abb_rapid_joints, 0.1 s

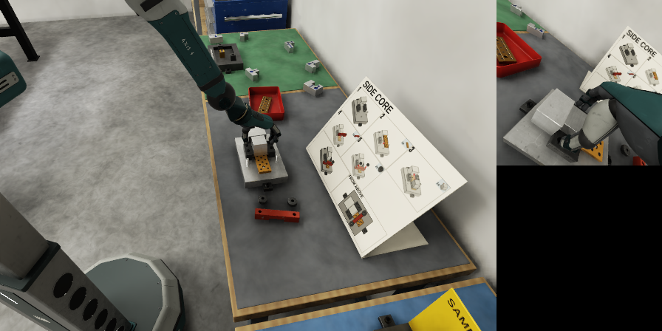R joints 56 80 76 -13 11, 434 -521 79, 11 5 -99, 42 -91 0, 67, tips 15 6 124, 21 87 126, 4 88 125. Torso joints 936. Base. Camera -272 -675 710, 67 18 -72, 26 -97 0
MoveAbsJ [56.2,79.7,75.7,-12.9,11.3], vmax, fine, tool0;
g_MoveTo 66.8;
Set_thumb [15.1,5.9,124.3];
Set_index [21.3,87.5,125.7];
Set_middle [4.5,87.8,125.5];
Set_torso [936.4];
Set_base [0.0,0.0,0.0];

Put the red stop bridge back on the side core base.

MoveAbsJ [57.0,74.8,81.4,-15.2,10.8], vmax, fine, tool0;
g_MoveTo 96.0;
Set_thumb [15.1,-20.1,119.3];
Set_index [21.3,115.5,118.6];
Set_middle [4.5,115.9,119.5];
